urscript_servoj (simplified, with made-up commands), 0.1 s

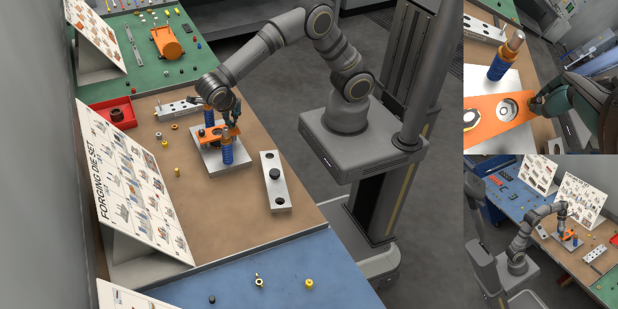R joints 5 28 14 88 -25 99 153, 429 -31 91, 0 -1 -100, -76 -65 1, 8, tips 13 26 104, 13 54 106, 5 38 52. Torso joints 520. Base. Camera 692 847 825, -20 -70 -69, -94 33 -5
servoj([0.0843, 0.4804, 0.2527, 1.5379, -0.4370, 1.7194, 2.6776])
rq_move(231)
set_thumb([0.013, 0.026, 0.104])
set_index([0.013, 0.054, 0.106])
set_middle([0.005, 0.038, 0.052])
set_torso([0.520])
set_base([0.000, 0.000, 0.0000])

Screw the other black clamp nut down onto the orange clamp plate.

servoj([0.0929, 0.3401, 0.3023, 1.7312, -0.5820, 1.5254, 2.3903])
rq_move(220)
set_thumb([0.013, 0.023, 0.104])
set_index([0.013, 0.055, 0.106])
set_middle([0.005, 0.038, 0.053])
